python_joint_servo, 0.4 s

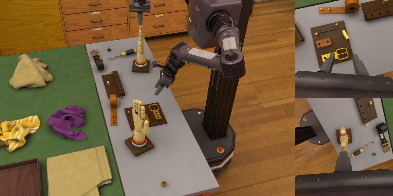R joints 146 41 -122 125 -74 38 98, 382 -166 329, -1 0 -100, 94 -35 -1, 0. L joints 103 74 -118 139 -56 -27 -52, 392 206 145, 41 -14 -90, -33 -95 0, 46. Torso joints 738. Camera 809 1481 1295, -20 -71 -67, -96 27 1
right.servo_j([2.552, 0.714, -2.134, 2.179, -1.286, 0.658, 1.708])
right.gripper.move(0.000)
left.servo_j([1.795, 1.286, -2.067, 2.430, -0.982, -0.471, -0.908])
left.gripper.move(0.046)
torso.move(0.738)

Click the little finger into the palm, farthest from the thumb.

right.servo_j([2.471, 0.662, -2.117, 2.163, -1.237, 0.601, 1.766])
left.servo_j([1.792, 1.283, -2.069, 2.429, -0.980, -0.474, -0.909])
